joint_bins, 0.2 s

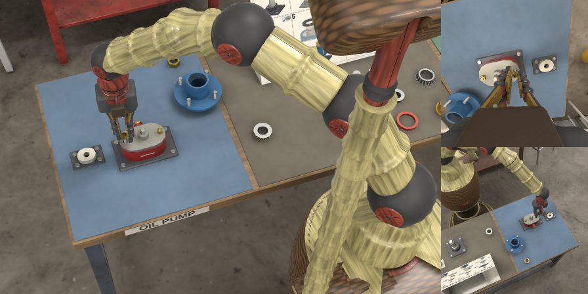R joints -38 35 28 71 0 45 -129, 563 420 101, 0 0 -100, 22 98 0, 13. Torso joints 348. Camera -410 563 1517, 50 -21 -84, -37 -93 1

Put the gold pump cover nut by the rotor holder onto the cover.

128 129 128 127 128 127 121 14 128
